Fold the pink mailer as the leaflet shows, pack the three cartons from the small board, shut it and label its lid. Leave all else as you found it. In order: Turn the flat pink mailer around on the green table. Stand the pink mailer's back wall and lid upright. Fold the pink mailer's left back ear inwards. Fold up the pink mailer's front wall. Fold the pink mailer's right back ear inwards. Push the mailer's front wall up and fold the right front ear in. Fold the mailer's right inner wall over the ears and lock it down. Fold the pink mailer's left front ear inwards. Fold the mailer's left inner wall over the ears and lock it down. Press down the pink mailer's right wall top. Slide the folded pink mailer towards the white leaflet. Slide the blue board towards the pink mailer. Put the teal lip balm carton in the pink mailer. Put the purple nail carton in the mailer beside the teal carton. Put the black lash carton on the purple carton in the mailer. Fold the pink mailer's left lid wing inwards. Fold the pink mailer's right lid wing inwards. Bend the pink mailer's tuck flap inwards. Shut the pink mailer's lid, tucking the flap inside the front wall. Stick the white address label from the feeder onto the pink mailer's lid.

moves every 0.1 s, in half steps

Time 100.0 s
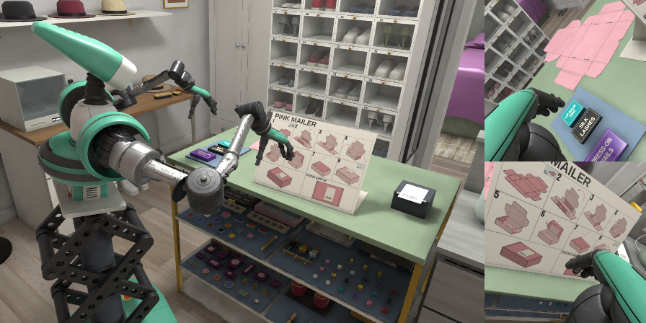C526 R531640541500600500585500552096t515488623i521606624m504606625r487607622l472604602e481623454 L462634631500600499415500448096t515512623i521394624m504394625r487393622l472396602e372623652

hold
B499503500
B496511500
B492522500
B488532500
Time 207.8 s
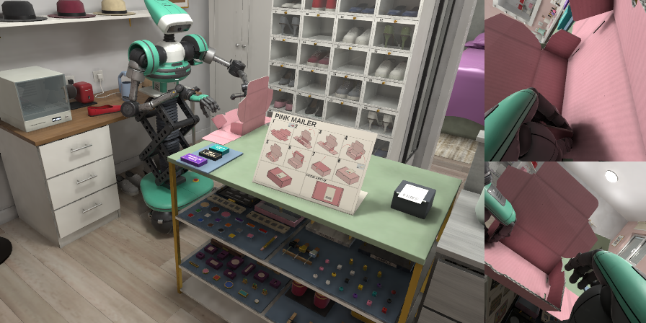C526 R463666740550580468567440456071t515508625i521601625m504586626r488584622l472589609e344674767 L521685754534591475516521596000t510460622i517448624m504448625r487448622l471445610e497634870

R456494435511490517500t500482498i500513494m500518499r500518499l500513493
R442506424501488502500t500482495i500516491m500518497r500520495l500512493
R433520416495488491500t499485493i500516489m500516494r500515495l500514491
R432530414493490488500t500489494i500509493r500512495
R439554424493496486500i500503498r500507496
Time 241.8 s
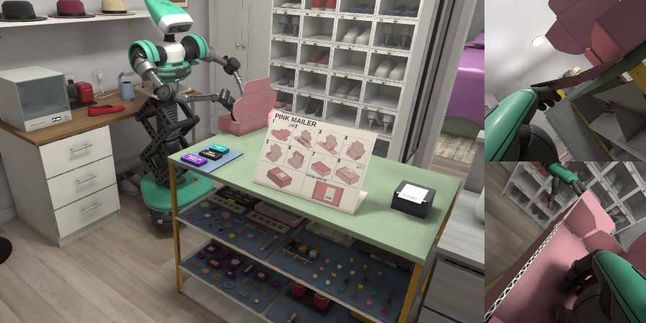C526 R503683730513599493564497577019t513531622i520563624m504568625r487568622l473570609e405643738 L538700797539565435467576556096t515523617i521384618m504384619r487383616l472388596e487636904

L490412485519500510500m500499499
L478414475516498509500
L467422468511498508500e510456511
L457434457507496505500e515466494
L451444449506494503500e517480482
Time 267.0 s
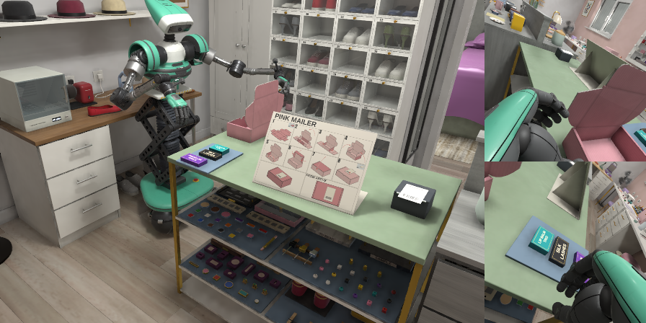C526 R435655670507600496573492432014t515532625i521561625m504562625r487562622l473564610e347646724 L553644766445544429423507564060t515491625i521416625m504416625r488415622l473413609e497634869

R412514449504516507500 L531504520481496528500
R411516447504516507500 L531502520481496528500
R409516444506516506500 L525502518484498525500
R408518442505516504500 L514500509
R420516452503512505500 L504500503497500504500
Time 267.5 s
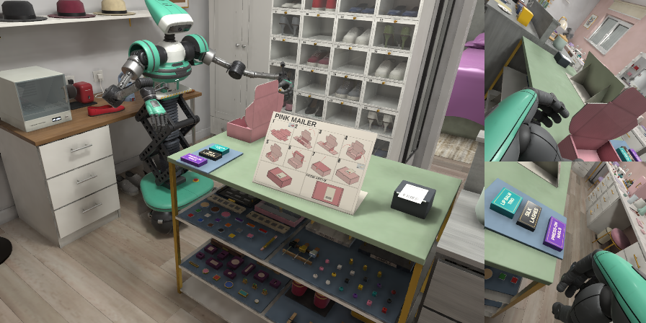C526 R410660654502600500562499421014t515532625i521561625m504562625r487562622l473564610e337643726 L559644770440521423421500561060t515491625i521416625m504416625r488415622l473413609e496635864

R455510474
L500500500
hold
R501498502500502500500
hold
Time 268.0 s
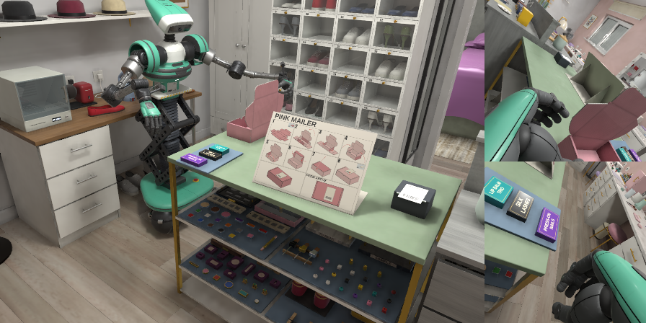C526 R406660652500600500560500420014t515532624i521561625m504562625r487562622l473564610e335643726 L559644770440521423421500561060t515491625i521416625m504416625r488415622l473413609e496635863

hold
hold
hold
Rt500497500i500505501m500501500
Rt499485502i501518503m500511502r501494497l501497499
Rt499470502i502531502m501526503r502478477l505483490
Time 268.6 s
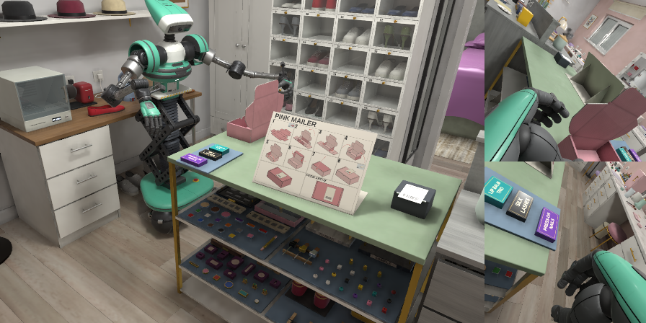C526 R406660652500600500560500420022t515529625i521567627m504564626r488561621l473563609e335643726 L559644770440521423421500561060t515491625i521416625m504416625r488415622l473413609e496635863

Rt500465500i502534499m502536501r503477458l507474472
Rt501469496i502527496m502533498r501488455l505480459
Rm502521497r500498470l501491464
Rm501510498r500501488
Ri500502499l500501493
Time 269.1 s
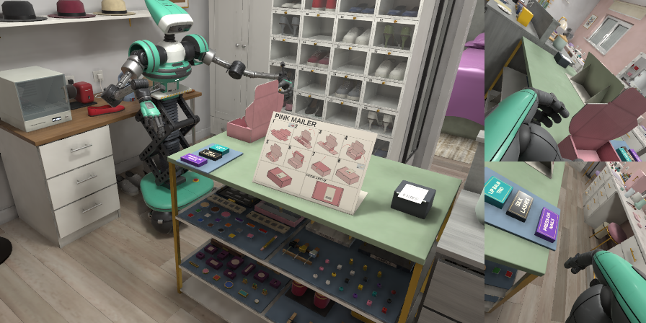C526 R406660652500600500560500420096t515489623i524605624m506605626r490539570l479538564e335643726 L559644770440521423421500561060t515491625i521416625m504416625r488415622l473413609e496635863

Ri500501500r501500498l501500498
Rr500500498l501500498
hold
Rr500500498
Rr500501499l500501499 B503496502
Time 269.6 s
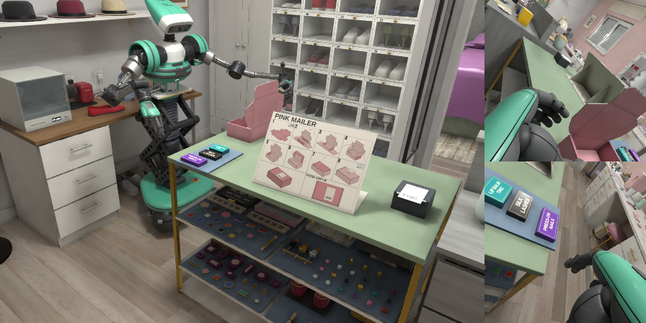C526 R406660652500600500560500420096t515488623i524606624m507606626r490539567l479538561e335643726 L559644770440521423421500561060t515491625i521416625m504416625r488415622l473413609e496635863

Rr500501499 B510489507
B518480513
Rl500500499 B525472518
B531466522
B536461525
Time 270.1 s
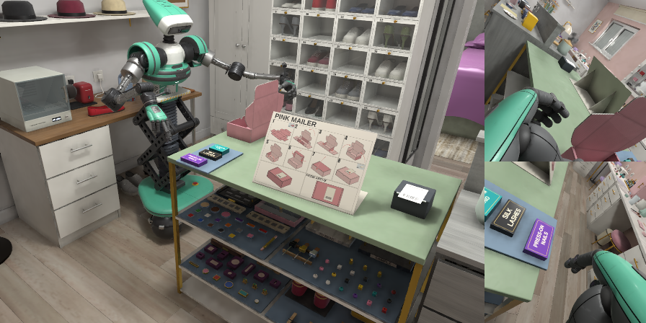C526 R418660636500600500564500424096t515488623i524606624m507606626r490540567l479539560e341643709 L564644762445521419417500556060t515491625i521416625m504416625r488415622l473413609e496635854

B539459526
B540458527
R502500499 B538460526
B535462525
B530468521
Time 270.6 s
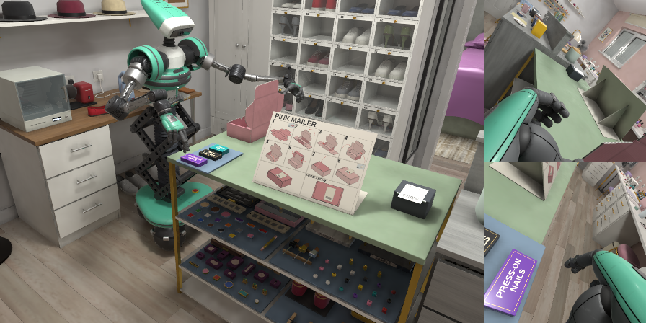C526 R440661611500600500571500430096t515488623i524606624m507606626r490540567l479539560e356643677 L573644751452521415413500549060t515491625i521416625m504416625r488415622l473413609e496635835

B523474516
B516483511
B508491506
hold
hold
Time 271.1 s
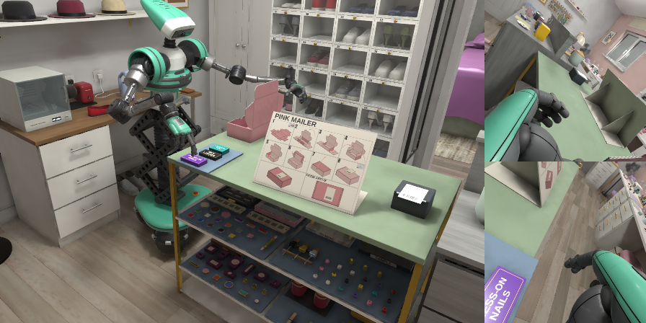C526 R446660604500600500573500432096t515488623i524606624m507606626r490540567l479539560e363643665 L576644748455521413411500546060t515491625i521416625m504416625r488415622l473413609e497635829

hold
hold
hold
hold
hold
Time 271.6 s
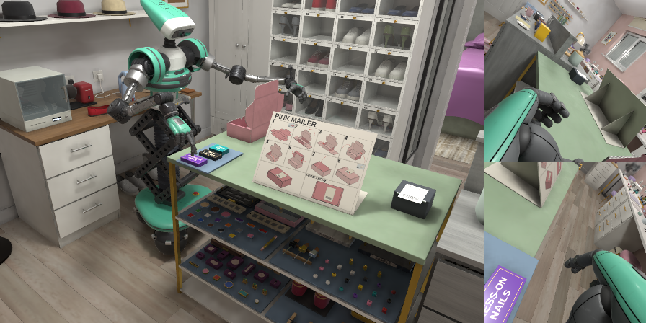C526 R446660604500600500573500432096t515488623i524606624m507606626r490540567l479539560e363643665 L576644748455521413411500546060t515491625i521416625m504416625r488415622l473413609e497635829

hold
hold
hold
hold
hold
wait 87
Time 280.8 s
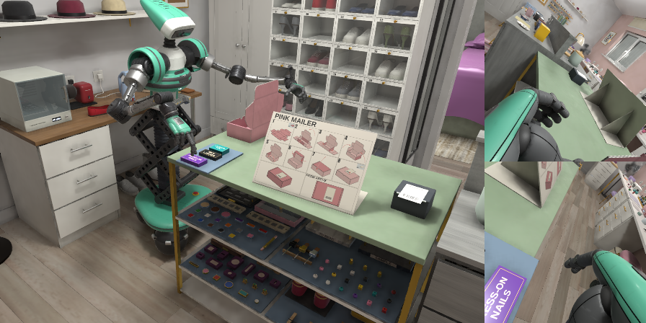C526 R446660604500600500573500432096t515488623i524606624m507606625r490540567l479539560e363643665 L576644748455521413411500546060t515491625i521416625m504416625r488415622l473413609e497635829

R501542502t500504501i500496501m500496500
R503584505
R504596507t500503501
R503576505500498500500
R503556505
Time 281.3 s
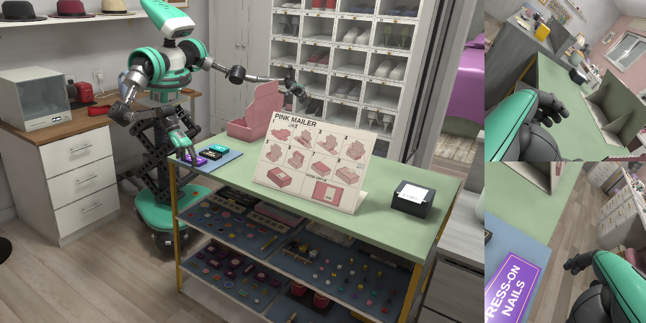C526 R447677605500600500573500432096t515491624i524602625m506603625r490540567l479539560e362649669 L576644748455521413411500546060t515491625i521416625m504416625r488415622l473413609e497635829

R503542505
R505524509
R509508513
R516500521
R521500527
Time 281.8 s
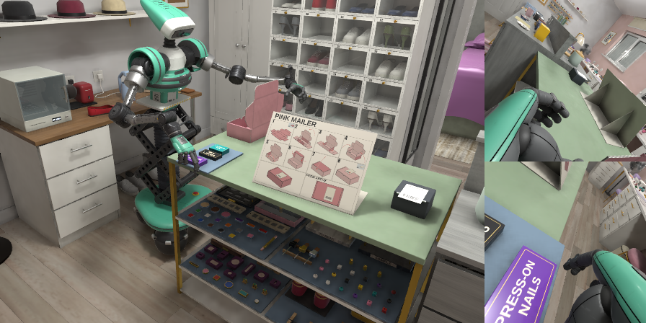C526 R448683608500600500574500432096t515491624i524602625m506603625r490540567l479539560e362651671 L576644748455521413411500546060t515491625i521416625m504416625r488415622l473413609e497635829

R526498532
R529498537
R531500542
R532500544
R528500535
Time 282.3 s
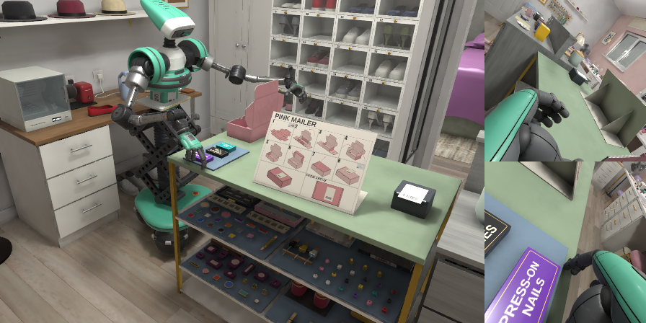C526 R456683618500600500574500432096t514491624i523602625m506603625r490540567l479539560e364653673 L576644748455521413411500546060t515491625i521416625m504416625r488415622l473413609e497635829

R518496525t502501500i500501500
R506480508
R496456493
R494428492t500499500i500499500
R498412501
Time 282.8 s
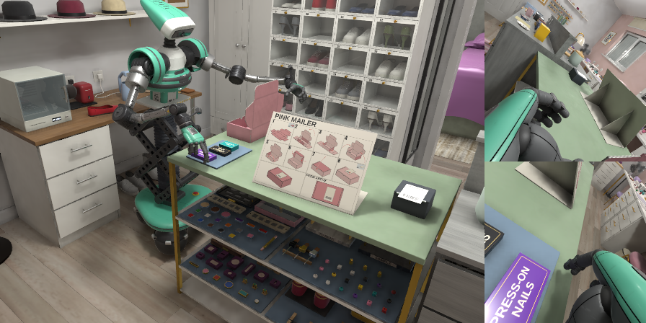C526 R458675620500600500574500432096t516492624i523603625m506603625r490540567l479539560e366652671 L576644748455521413411500546060t515491625i521416625m504416625r488415622l473413609e497635829

R507426510500498500500
R515452519500496500500t499500500
R527472538501494502500
R541478555500492500500
R554480571500492500500
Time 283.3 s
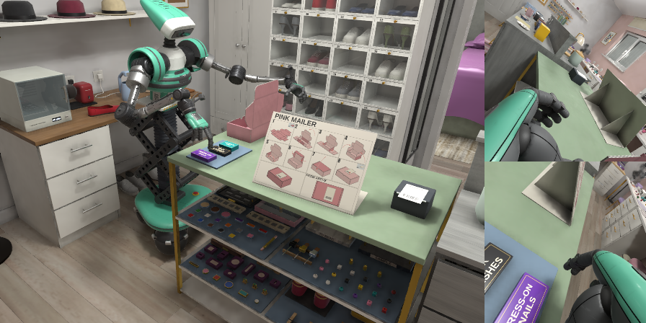C526 R462662626500600500576500435096t515491624i523602625m506603625r490540567l479539560e371649668 L576644748455521413411500546060t515491625i521416625m504416625r488415622l473413609e497635829

R559482582500492500500
R565484588500492500500
R566486590500492500500
R564486586502492499500
R561484581502494499500
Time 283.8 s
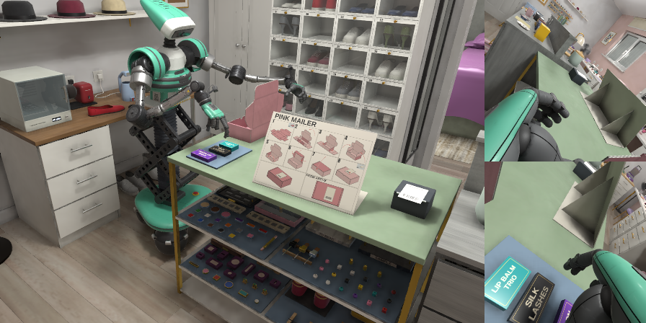C526 R477658648500600499580500440096t515491624i523602625m506603625r490540567l479539560e384651669 L576644748455521413411500546060t515491625i521416625m504416625r488415622l473413609e497635829

R558482576500496500500
R551484566
R531490542
hold
hold
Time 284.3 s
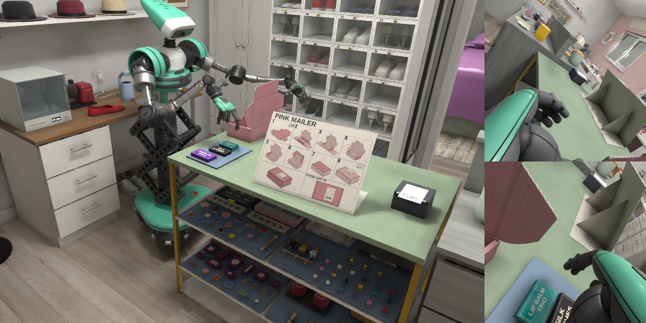C526 R489655664500600499582500442096t515491624i523602625m507603625r490540567l479539560e396652672 L576644748455521413411500546060t515491625i521416625m504416625r488415622l473413609e497635829

hold
hold
hold
R502498499
hold
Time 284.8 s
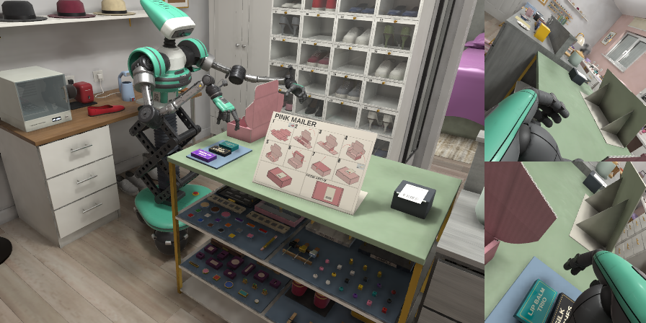C526 R489655663500600500582500442096t515491624i523602625m507603625r490540567l479539560e396652672 L576644748455521413411500546060t515491625i521416625m504416625r488415622l473413609e497635829

hold
hold
R504540495502502499500
R509578491502506499500
R507594492
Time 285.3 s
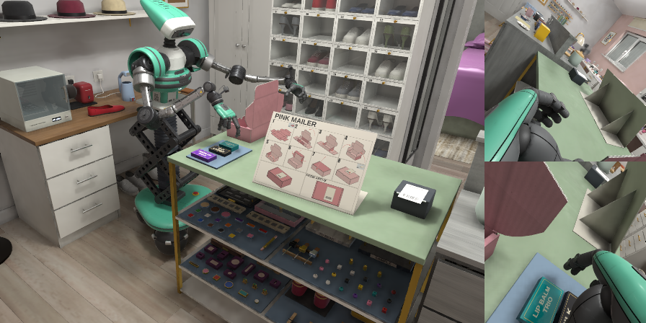C526 R490665662500600501580501440096t515491624i523602625m507603625r490540567l479539560e394654674 L576644748455521413411500546060t515491625i521416625m504416625r488415622l473413609e497635829

R503580496499504498500
R500564500
R499550503
R499536503
R500526500
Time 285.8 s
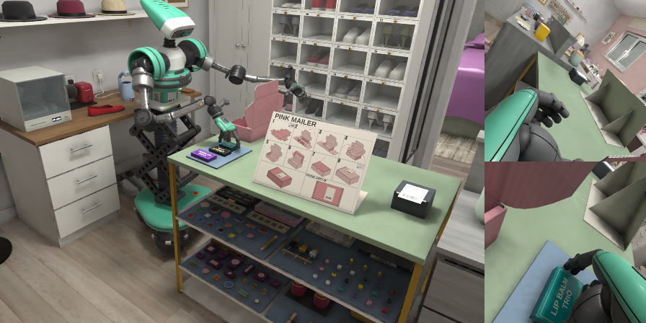C526 R490679662501600500580500439096t515491624i523602625m507603625r490540567l479539560e389658677 L576644748455521413411500546060t515491625i521416625m504416625r488415622l473413609e497635829

R499514498
hold
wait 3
Rt500505501i500496500m500498500
Rt500511501i500491500m500492500
Rt500514501i500488500m500489500
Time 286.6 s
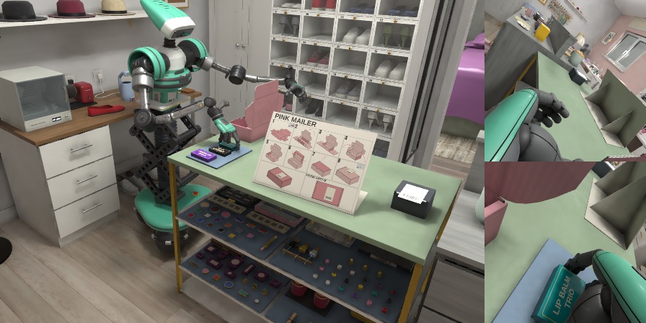C526 R490680662501600500580500439088t515496625i523597625m506600625r490540567l479539560e389659677 L576644748455521413411500546060t515491625i521416625m504416625r488415622l473413609e497635829

Rt500511500i500489500m500488500
Rt500498500i500499500m500499500
Rt500508501i500496501m500499500r500501498l500500499
Rt501520501i499492501m500495500r500500497l500500497
Rt501529499i499487501m500489499r500500497l501500497
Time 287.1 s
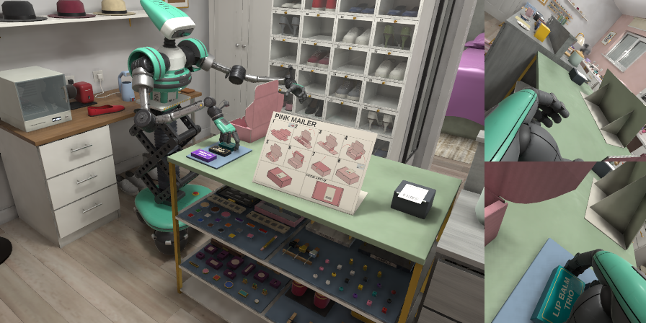C526 R490680662501600500580500439077t515501625i524592625m507593626r490540566l479539559e389659677 L576644748455521413411500546060t515491625i521416625m504416625r488415622l473413609e497635829

Rt502525499m500488499r500500497
Rt502525499i499485500m499487499r500500497l501501497
Rr500500497
Rr500500497
R500494500m500488499r500500497l500500498
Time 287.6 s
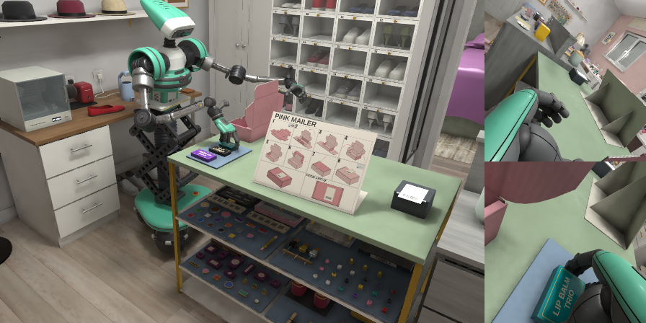C526 R490680662501600500580500439074t515503625i523592625m506592626r490540560l479540554e389659677 L576644748455521413411500546060t515491625i521416625m504416625r488415622l473413609e497635829

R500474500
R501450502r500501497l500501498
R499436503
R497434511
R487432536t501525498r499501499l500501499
